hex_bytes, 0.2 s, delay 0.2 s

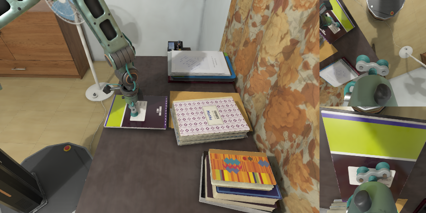R -122 561 528, 0 100 0, -30 0 95, 0. L -274 257 771, 0 100 0, -67 0 74, 40. Camera 590, -1 71 70, 100 2 0

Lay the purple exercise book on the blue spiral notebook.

7FE802880800800800FFF800800800800800800000
